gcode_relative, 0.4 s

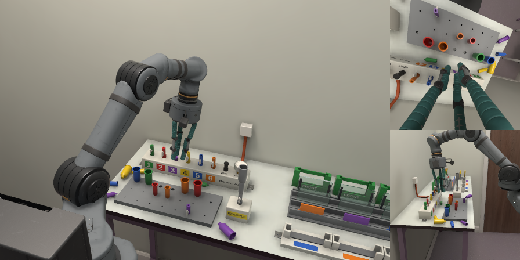R 572 -25 948, -14 11 -98, -85 50 17, 23. Base. Camera -390 -393 1641, 82 27 -50, 32 -95 2

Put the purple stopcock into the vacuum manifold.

G91 G1 X-86.6 Y-52.0 Z-6.6 A-10.9 B-7.0 C-16.9 S23.1
